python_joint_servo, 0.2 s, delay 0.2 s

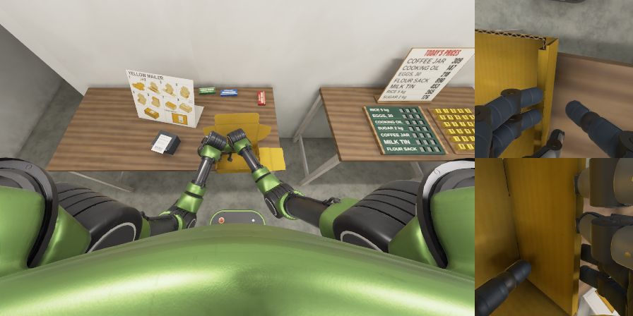R joints -29 13 75 2 -79 -61, 508 117 60, 9 72 -68, -8 69 72, 44, tips 0 -31 145, 12 30 147, -12 30 147. L joints -20 -2 103 -34 -108 -73, 446 135 95, 10 -12 -99, -4 99 -13, 22, tips 0 20 146, 12 -19 146, -12 -19 147. Torso joints 708. Base. Head 0 66. Camera 89 0 910, 41 0 -91, 0 -100 0
right.servo_j([-0.509, 0.223, 1.315, 0.037, -1.375, -1.065])
right.gripper.move(0.044)
right.move_thumb(0.000, -0.031, 0.145)
right.move_index(0.012, 0.030, 0.147)
right.move_middle(-0.012, 0.030, 0.147)
left.servo_j([-0.356, -0.028, 1.798, -0.588, -1.882, -1.282])
left.gripper.move(0.022)
left.move_thumb(0.000, 0.020, 0.146)
left.move_index(0.012, -0.019, 0.146)
left.move_middle(-0.012, -0.019, 0.147)
torso.move(0.708)
base.move(0.000, 0.000, 0.000)
head.move(0.001, 1.152)

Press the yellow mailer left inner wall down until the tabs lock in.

right.servo_j([-0.500, 0.214, 1.411, 0.039, -1.464, -1.070])
left.servo_j([-0.372, -0.034, 1.761, -0.602, -1.859, -1.252])
left.gripper.move(0.031)
left.move_index(0.012, -0.036, 0.152)
torso.move(0.706)
